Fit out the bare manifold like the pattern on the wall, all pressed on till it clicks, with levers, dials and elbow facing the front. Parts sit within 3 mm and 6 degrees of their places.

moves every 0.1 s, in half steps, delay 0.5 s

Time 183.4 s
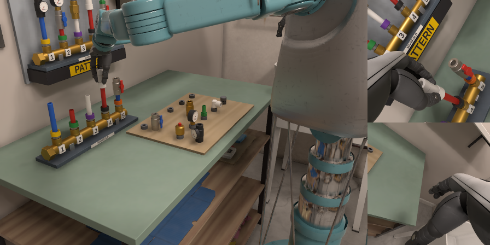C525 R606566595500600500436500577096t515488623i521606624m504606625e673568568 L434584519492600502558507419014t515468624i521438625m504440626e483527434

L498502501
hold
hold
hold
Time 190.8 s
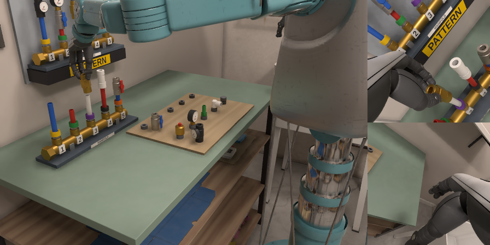C525 R606566595500600500436500577096t515488623i521606624m504606625e673568568 L425577504500600500572500430016t515470624i521438625m503439626e484523428

L505506502494500516500
L506510499497502512500
L504510500
L500510500
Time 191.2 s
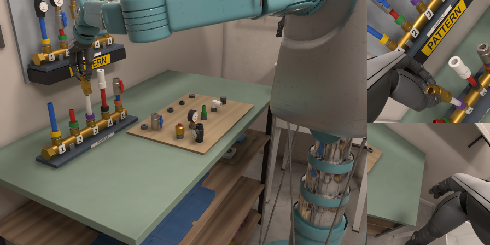C525 R606566595500600500436500577096t515488623i521606624m504606625e673568568 L425577504500600500572500430016t515470624i521438625m503439626e484523428

L501512502
L500512500
L500512500
L500512500
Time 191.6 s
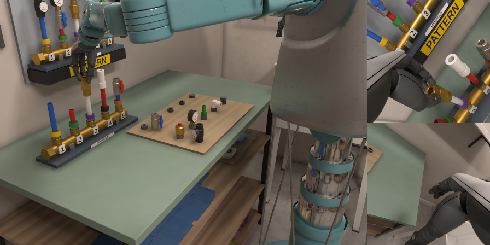C525 R606566595500600500436500577096t515488623i521606624m504606625e673568568 L426579504492600498571504430016t515470624i521438625m503439626e484524427

L500510500
L500510500
L502510499
L504512498
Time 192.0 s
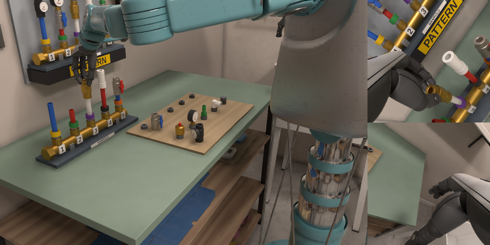C525 R606566595500600500436500577096t515488623i521606624m504606625e673568568 L425581504492600498571504429016t515470624i521438625m503439625e484525427

L504516498
L504522498
L505526496
L505530496
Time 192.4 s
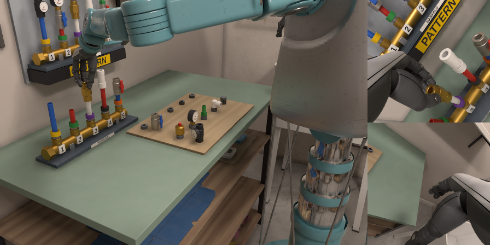C525 R606566595500600500436500577096t515488623i521606624m504606625e673568568 L425583505492600498571504430016t515470624i521438625m503439625e484525428

L505534496t502485496i500507498m501506499
L506538495
L496502502500500500500
L498500501498500496500
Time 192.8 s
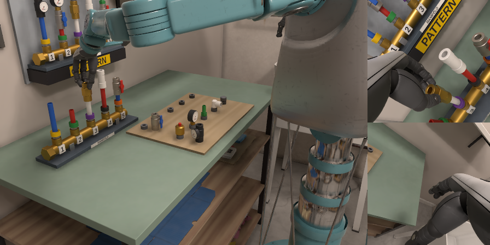C525 R606566595500600500436500577096t515488623i521606624m504606625e673568568 L425583505491600499571506430016t514470624i521438625m503439625e484525427

hold
hold
hold
hold
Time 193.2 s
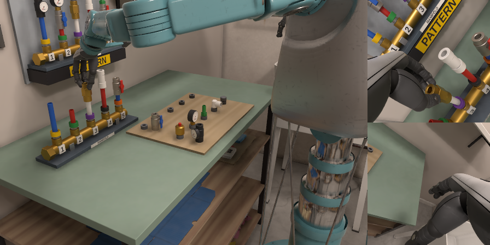C525 R606566595500600500436500577096t515488623i521606624m504606625e673568568 L425583504490600499571506430016t514470624i521438625m503439625e485526427

L502502499497500499500t501486496i500506498
Lt501493498i500503499m500503499
Lt500501500i499500500m500501500
L502500499i500499500m500499500
L500496500t500502500i500498500m500498500
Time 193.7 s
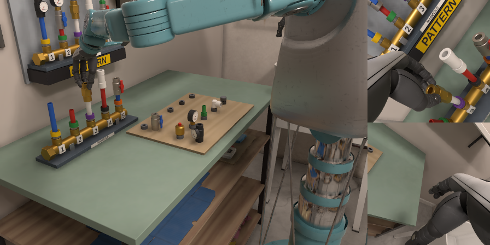C525 R606566595500600500436500577096t515488623i521606624m504606625e673568568 L425583505492600499571505430016t515470624i521439625m504439626e484526427

L500486500500498500500t500502500i500498500m500498500
L505472502500494500500t500503500i500497500m500497500
L525452506501486497500t500505500i500494500m500492499
L551440514501476497500t501504500m501493499
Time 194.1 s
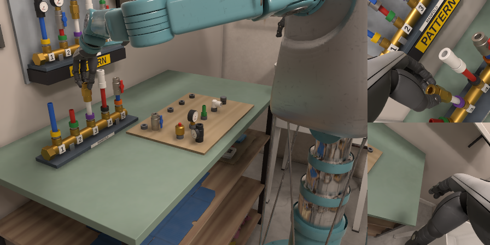C525 R606566595500600500436500577096t515488623i521606624m504606625e673568568 L426583504492600498571504430019t514471624i521437625m503438626e484525427

L584462523501462497500
L608494529501452497500
L616520531501446497500i500499500
L616534531502442495500e492528559
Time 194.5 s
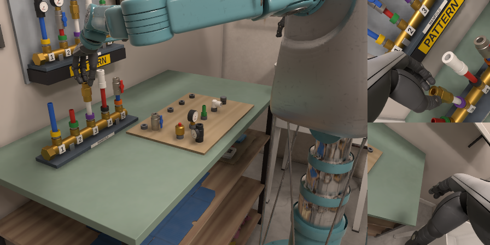C525 R606566595500600500436500577096t515488623i521606624m504606625e673568568 L428578505493600497574504433027t514475624i521433625m503433626e484524426

L611554530502440495500e496538575
L601570527503440496500
L585590522503444496500
L565604516501450497500
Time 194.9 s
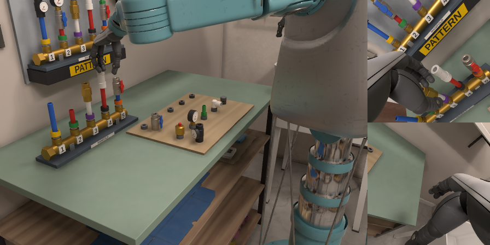C525 R606566595500600500436500577096t515488623i521606624m504606625e673568568 L448574510495600497592503460033t515477624i521430625m504429625e484525429

L540600510501460497500
L520586504502472499500
L507564501502482499500
L503542501502490499500e508514512
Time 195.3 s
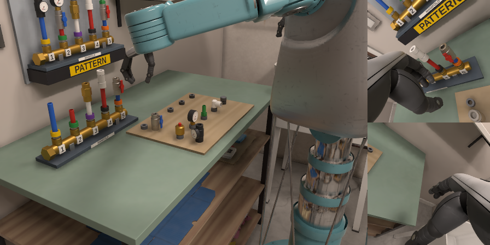C525 R606566595500600500436500577096t515488623i521606624m504606625e673568568 L470588516499600498600501502033t515477624i521429625m504429625e485535445

L500520500
L500506500
L502502499500500500500
hold
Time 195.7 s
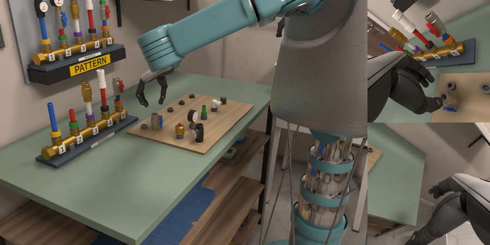C525 R606566595500600500436500577096t515488623i521606624m504606625e673568568 L475606517501600499597500525033t515477624i521429625m504429625e489546453

L500502500
L500514500
L500526500501500502500
L500528500
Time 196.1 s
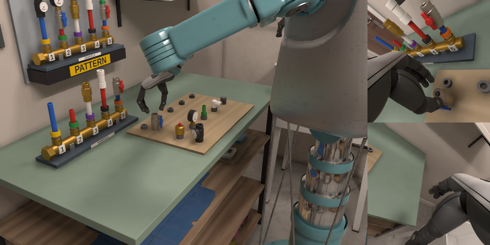C525 R606566595500600500436500577096t515488623i521606624m504606625e673568568 L475609517501600499596500527033t515477624i521429625m504429625e490547453

L498522501t500497500i500502500m500503500
L500512500t500495500i500504500m500505500
Li500504500m500505500
Lt500496500i500504500m500505500
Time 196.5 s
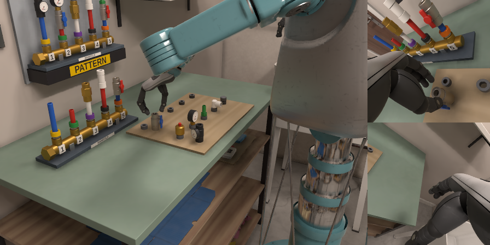C525 R606566595500600500436500577096t515488623i521606624m504606625e673568568 L476612517500600499596500527033t515477624i521429625m504429625e490548454

Lt500496500i500504500m500505500
Lt500496500i500504500m500505500
Lt500499500i500504500m500505500
Li500501500m500501500
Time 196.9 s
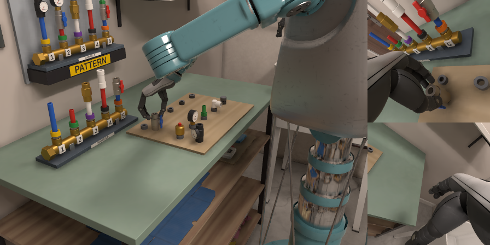C525 R606566595500600500436500577096t515488623i521606624m504606625e673568568 L476615517500600499596500527025t515473624i521433625m504433625e491549454

Lt500494498i500502499m500502499
Lt501487496i500505498m500503498
L500498500t501484496i499508498m500505498
L500484500t501486496
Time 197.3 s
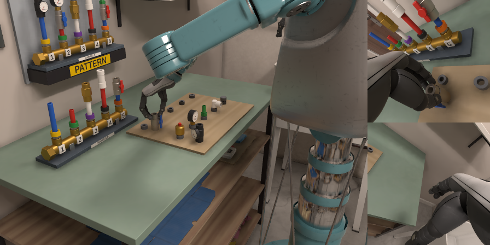C525 R606566595500600500436500577096t515488623i521606624m504606625e673568568 L475615517500600500596500527019t515472625i521437625m504438626e491549454

L497462499i499509497m500506497
L486430493500504500500
L472406487500506500500
L444400475500508500500e471440458
L421408464500510500500e474436446
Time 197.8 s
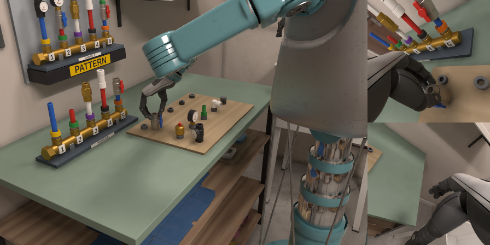C525 R606566595500600500436500577096t515488623i521606624m504606625e673568568 L476615517500600499596500527017t516469624i521437625m504437626e491549454

L401426454500512500500e483442435
L391444447500512500500e490452436
L385454444500512500500
L383458444500514500500
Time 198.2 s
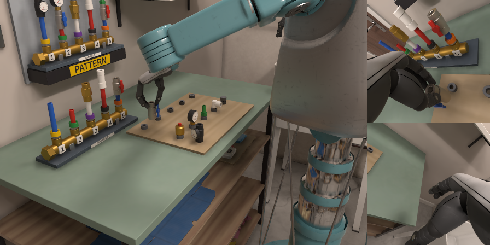C525 R606566595500600500436500577096t515488623i521606624m504606625e673568568 L471599515500600500597500524016t516469624i521437625m504438625e486540448

L381460445500512500500
L384468446500510500500t500487496i500508498
L396488452501508502500
L415512460501508502500
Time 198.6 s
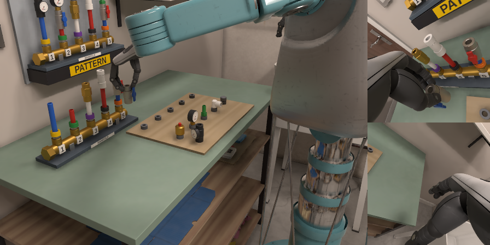C525 R606566595500600500436500577096t515488623i521606624m504606625e673568568 L450585505500600500599500515017t516469624i521437625m504438625e484530435

L449528476
L481530491
L497520499
hold
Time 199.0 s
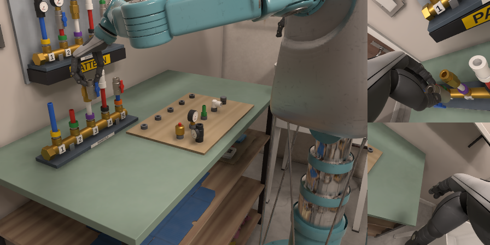C525 R606566595500600500436500577096t515488623i521606624m504606625e673568568 L425577494501600500600499507017t516469624i521437625m504438625e484526430

L503502501
hold
hold
hold
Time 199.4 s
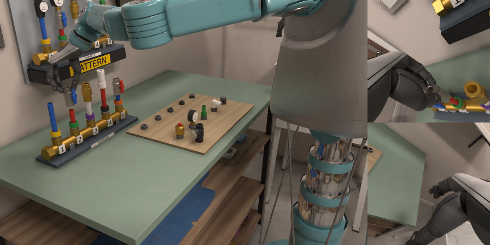C525 R606566595500600500436500577096t515488623i521606624m504606625e673568568 L416582489500600500600500504017t515469624i521437625m504437625e484527431

L502502499498502501500
L504506500499506503500
L504510500500506504500
L502510499499504503500
L500510500
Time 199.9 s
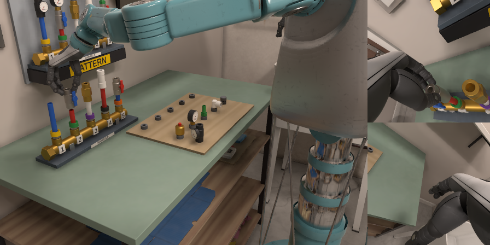C525 R606566595500600500436500577096t515488623i521606624m504606625e673568568 L416583489500600500600500505017t515469624i521437625m504437625e484527431

L500510500e499496503
L500512500
L500510500
L500512500
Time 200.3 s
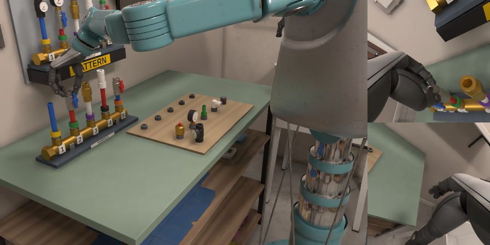C525 R606566595500600500436500577096t515488623i521606624m504606625e673568568 L417585489498600499600502501017t515469624i521437625m504437625e484528430

L500510500
L500510500
L503510501
L503512501
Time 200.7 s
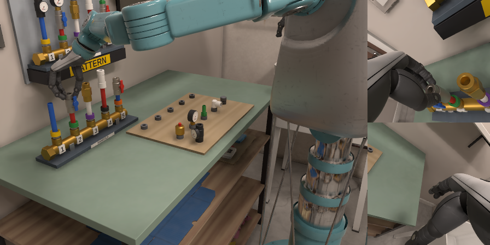C525 R606566595500600500436500577096t515488623i521606624m504606625e673568568 L417587489498600499600502501017t515469624i521437625m504437625e484528430

L502514499
L504518498
L504524498
L504528498
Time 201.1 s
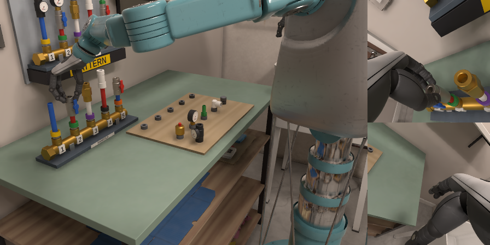C525 R606566595500600500436500577096t515488623i521606624m504606625e673568568 L416589489498600499600502501017t515469624i521437625m504437625e484529430

L505530497
L505534496
L505538496
L496502500500500500500
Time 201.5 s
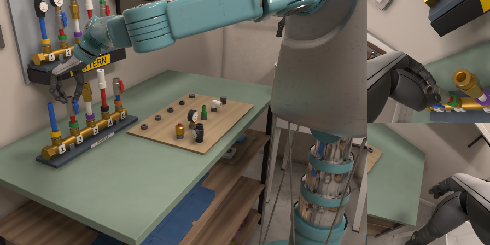C525 R606566595500600500436500577096t515488623i521606624m504606625e673568568 L417590489497600500600503501016t515468624i521437625m503437625e484529430

L498502501498500496500
hold
L502504499
hold
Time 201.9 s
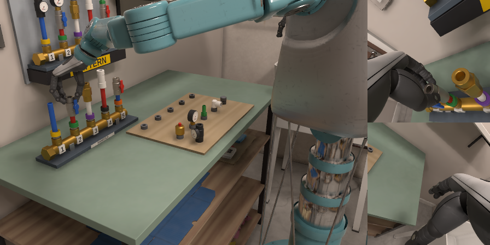C525 R606566595500600500436500577096t515488623i521606624m504606625e673568568 L417590489496600500600504501016t515468623i521438625m503437625e485529430

hold
hold
L504508498499500498500
L504514498
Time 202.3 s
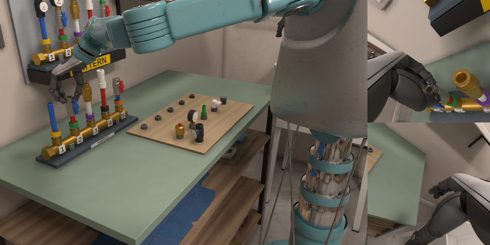C525 R606566595500600500436500577096t515488623i521606624m504606625e673568568 L416590489497600500600503501016t515469624i521438625m503437625e484529431

L504518498
L504522498
L505528497
L505532496
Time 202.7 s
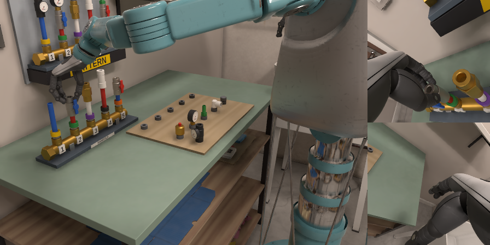C525 R606566595500600500436500577096t515488623i521606624m504606625e673568568 L417590489497600499600503501016t515469624i521438625m503437625e484529431

L505536496
L506540495
L506546495
L506550495
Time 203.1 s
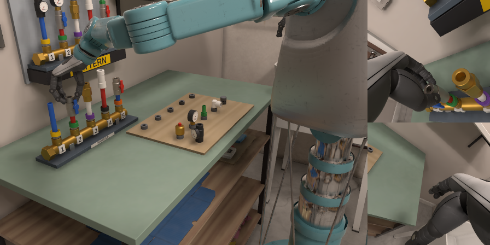C525 R606566595500600500436500577096t515488623i521606624m504606625e673568568 L417590489496600500600504501016t515469624i521438625m503437625e485529430

L508552494
L508558494t501493499i499505499m501505500
L494506501499500498500t501496500i499503499m501504500
L494504501499500498500
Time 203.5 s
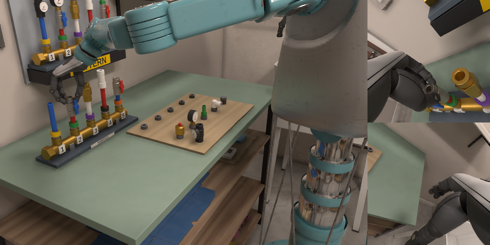C525 R606566595500600500436500577096t515488623i521606624m504606625e673568568 L417590489496600501600504501016t515468623i521437625m503437625e485530430

L494508501
Li500501500m500501500
Lt501492498
Lt501491497i500503499m500502499
